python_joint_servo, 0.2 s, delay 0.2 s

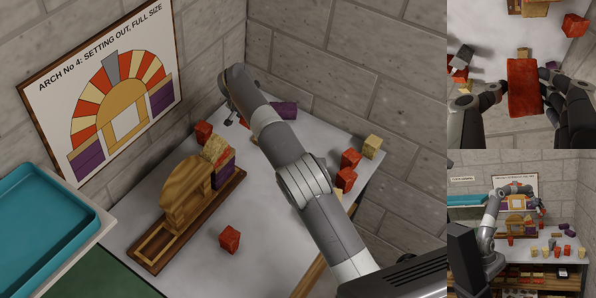R joints -23 43 -31 63 -22 71 -40, 810 -27 294, 30 -37 -88, 89 43 12, 47, tips 0 -36 175, 30 34 178, 0 34 178, -30 35 177. Torso joints 735. Base. Camera -118 476 1376, 59 -25 -77, -40 -92 -1
arm.servo_j([-0.401, 0.755, -0.535, 1.104, -0.392, 1.239, -0.695])
arm.gripper.move(0.047)
arm.move_thumb(0.000, -0.036, 0.175)
arm.move_index(0.030, 0.034, 0.178)
arm.move_middle(0.000, 0.034, 0.178)
arm.move_ring(-0.030, 0.035, 0.177)
torso.move(0.735)
base.move(0.000, 0.000, 0.000)

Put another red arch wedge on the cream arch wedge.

arm.servo_j([-0.429, 0.683, -0.453, 1.056, -0.354, 1.401, -0.783])
arm.gripper.move(0.033)
arm.move_thumb(0.000, -0.015, 0.169)
arm.move_index(0.030, 0.022, 0.175)
arm.move_middle(0.000, 0.022, 0.175)
arm.move_ring(-0.030, 0.023, 0.175)
